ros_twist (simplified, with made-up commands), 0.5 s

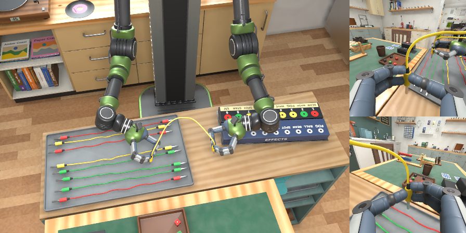R 693 -173 152, 87 45 -21, 49 -85 21, 4, tips 0 -9 126, 12 12 131, -12 12 131. L 690 50 178, 54 -81 -22, -84 -54 -6, 3, tips 0 9 125, 12 -11 131, -12 -12 130. Base. Camera 1319 -158 1269, -58 6 -81, 11 99 0

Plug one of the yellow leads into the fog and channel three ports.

right_twist: {linear: {x: 0.005, y: 0.028, z: 0.010}, angular: {x: 0.12, y: 0.01, z: -0.04}}
right_gripper: {position: 0.000}
right_thumb: {thumb_x: 0.000, thumb_y: -0.009, thumb_z: 0.008}
right_index: {index_x: 0.000, index_y: 0.007, index_z: 0.006}
right_middle: {middle_x: 0.000, middle_y: 0.008, middle_z: 0.005}
left_twist: {linear: {x: 0.006, y: 0.016, z: 0.014}, angular: {x: -0.07, y: -0.07, z: 0.05}}
left_gripper: {position: 0.000}
left_thumb: {thumb_x: 0.000, thumb_y: 0.000, thumb_z: 0.000}
left_index: {index_x: 0.000, index_y: 0.000, index_z: 0.000}
left_middle: {middle_x: 0.000, middle_y: 0.000, middle_z: 0.000}
cmd_vel: {linear: {x: 0.000, y: 0.000}, angular: {z: 0.000}}
